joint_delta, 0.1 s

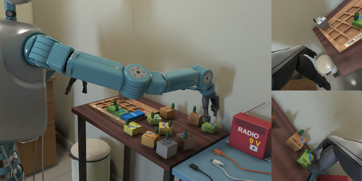R joints 71 54 -41 44 65 -54 -22, 633 -604 74, 0 -17 -98, 100 -1 0, 39, tips 15 10 124, 15 83 126, 6 44 74. L joints 27 -11 -32 121 -18 -115 22, 435 44 58, -17 0 -99, -99 0 17, 96, tips 15 12 123, 21 -106 124, 4 -106 125. Torso joints 215. Base. Camera -431 -1052 559, 73 60 -33, 64 -76 5

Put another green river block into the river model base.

R486479504463505529477499t500500500i500500500m500500500 B500500500
